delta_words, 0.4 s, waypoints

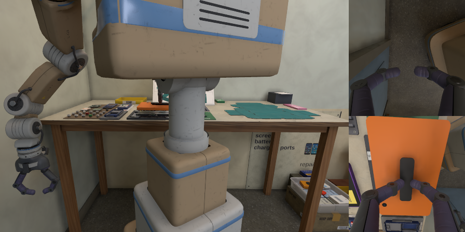R -68 148 881, -1 100 1, 0 1 -100, 10, tips 0 -13 144, 0 14 145. L -455 410 516, 0 100 0, 98 0 18, 23, tips 0 20 130, 0 -19 130. Base. Camera 1029, 0 25 97, 100 -1 0

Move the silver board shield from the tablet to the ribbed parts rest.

R right 80 up 58 near 43 tipaway 0 close 10t500536475i500451458 L left 6 up 1 away 1 tipaway 1 tipleft 1 close 1t500500500i500500500 B500500500
